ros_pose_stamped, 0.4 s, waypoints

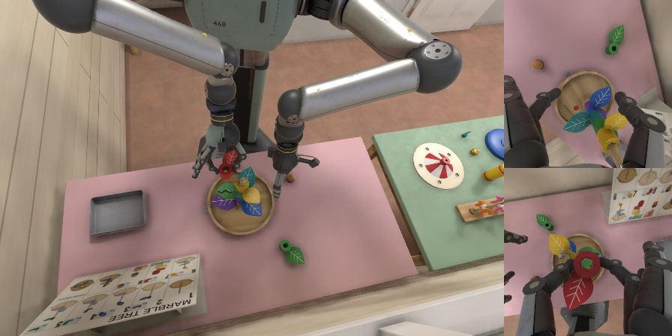R 489 -5 1078, 54 9 -83, 18 -98 2, 32, tips 0 -28 144, 23 86 141, 0 23 146, -23 87 141. L 484 178 1003, 29 9 -95, 91 -34 25, 83, tips 0 51 145, 23 -103 129, 0 -49 146, -23 -102 129. Base. Camera 798 49 1790, -41 3 -91, -7 100 7
right_pose: {position: {x: 0.4894, y: -0.0050, z: 1.0777}, orientation: {x: -0.954, y: -0.088, z: -0.287, w: 0.019}}
right_gripper: {position: 0.0324}
right_thumb: {thumb_x: 0.0000, thumb_y: -0.0276, thumb_z: 0.1444}
right_index: {index_x: 0.0230, index_y: 0.0857, index_z: 0.1415}
right_middle: {middle_x: 0.0000, middle_y: 0.0226, middle_z: 0.1465}
right_ring: {ring_x: -0.0230, ring_y: 0.0868, ring_z: 0.1414}
left_pose: {position: {x: 0.4839, y: 0.1783, z: 1.0033}, orientation: {x: 0.805, y: 0.573, z: 0.148, w: 0.049}}
left_gripper: {position: 0.0832}
left_thumb: {thumb_x: 0.0000, thumb_y: 0.0515, thumb_z: 0.1449}
left_index: {index_x: 0.0230, index_y: -0.1027, index_z: 0.1292}
left_middle: {middle_x: 0.0000, middle_y: -0.0495, middle_z: 0.1464}
left_ring: {ring_x: -0.0230, ring_y: -0.1024, ring_z: 0.1291}
base: {forward: 0.0000, left: 0.0000, turn_left: 0.000}

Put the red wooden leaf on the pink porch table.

right_pose: {position: {x: 0.5229, y: -0.0740, z: 1.0198}, orientation: {x: -0.955, y: -0.082, z: -0.284, w: 0.015}}
right_gripper: {position: 0.0174}
right_thumb: {thumb_x: 0.0000, thumb_y: -0.0005, thumb_z: 0.1336}
right_index: {index_x: 0.0230, index_y: 0.0811, index_z: 0.1443}
right_middle: {middle_x: 0.0000, middle_y: -0.0214, middle_z: 0.1224}
right_ring: {ring_x: -0.0230, ring_y: 0.0864, ring_z: 0.1417}
left_pose: {position: {x: 0.5313, y: 0.1279, z: 1.0357}, orientation: {x: 0.895, y: 0.390, z: 0.215, w: 0.022}}
left_gripper: {position: 0.0835}
left_thumb: {thumb_x: 0.0000, thumb_y: 0.0518, thumb_z: 0.1449}
left_index: {index_x: 0.0230, index_y: -0.1022, index_z: 0.1296}
left_middle: {middle_x: 0.0000, middle_y: -0.0498, middle_z: 0.1464}
left_ring: {ring_x: -0.0230, ring_y: -0.1020, ring_z: 0.1296}
base: {forward: 0.0001, left: -0.0001, turn_left: 0.000}
